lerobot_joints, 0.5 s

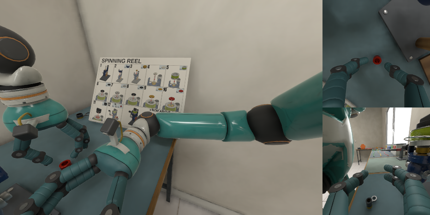R joints 26 34 -36 94 129 -73 -2, 290 -7 95, -38 93 0, 93 38 0, 34, tips 0 -27 145, 12 25 147, -12 25 146. L joints 106 18 -112 68 -64 58 138, 491 -28 46, 0 -1 -100, 24 97 -1, 47, tips 0 27 145, 12 -25 146, -12 -48 147. Torso joints 486. Base. Head -46 26. Camera 172 -66 272, 63 -65 -43, -72 -70 0
{"right_j1.pos": 25.6, "right_j2.pos": 34.3, "right_j3.pos": -36.1, "right_j4.pos": 94.2, "right_j5.pos": 128.8, "right_j6.pos": -73.0, "right_j7.pos": -1.7, "right_grip.pos": 27, "right_thumb_x.pos": 0.0, "right_thumb_y.pos": -26.5, "right_thumb_z.pos": 145.4, "right_index_x.pos": 11.5, "right_index_y.pos": 25.2, "right_index_z.pos": 146.9, "right_middle_x.pos": -11.5, "right_middle_y.pos": 24.8, "right_middle_z.pos": 146.3, "left_j1.pos": 105.7, "left_j2.pos": 17.7, "left_j3.pos": -112.2, "left_j4.pos": 67.7, "left_j5.pos": -64.0, "left_j6.pos": 57.9, "left_j7.pos": 137.8, "left_grip.pos": 37, "left_thumb_x.pos": 0.0, "left_thumb_y.pos": 27.1, "left_thumb_z.pos": 145.3, "left_index_x.pos": 11.5, "left_index_y.pos": -25.2, "left_index_z.pos": 146.2, "left_middle_x.pos": -11.5, "left_middle_y.pos": -48.0, "left_middle_z.pos": 146.7, "t1.pos": 485.8, "forward.pos": 0.0, "left.pos": 0.0, "turn_left.pos": 0.0, "pan.pos": -45.8, "tilt.pos": 25.7}

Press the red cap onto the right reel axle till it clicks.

{"right_j1.pos": 25.6, "right_j2.pos": 34.3, "right_j3.pos": -36.1, "right_j4.pos": 94.1, "right_j5.pos": 128.8, "right_j6.pos": -73.0, "right_j7.pos": -1.7, "right_grip.pos": 27, "right_thumb_x.pos": 0.0, "right_thumb_y.pos": -26.8, "right_thumb_z.pos": 145.5, "right_index_x.pos": 11.5, "right_index_y.pos": 25.1, "right_index_z.pos": 147.1, "right_middle_x.pos": -11.5, "right_middle_y.pos": 24.7, "right_middle_z.pos": 147.1, "left_j1.pos": 104.1, "left_j2.pos": 17.1, "left_j3.pos": -112.2, "left_j4.pos": 65.9, "left_j5.pos": -64.1, "left_j6.pos": 57.5, "left_j7.pos": 136.5, "left_grip.pos": 37, "left_thumb_x.pos": 0.0, "left_thumb_y.pos": 27.2, "left_thumb_z.pos": 145.2, "left_index_x.pos": 11.5, "left_index_y.pos": -25.4, "left_index_z.pos": 146.0, "left_middle_x.pos": -11.5, "left_middle_y.pos": -47.9, "left_middle_z.pos": 146.8, "t1.pos": 485.8, "forward.pos": 0.1, "left.pos": 0.0, "turn_left.pos": 0.0, "pan.pos": -45.8, "tilt.pos": 25.7}
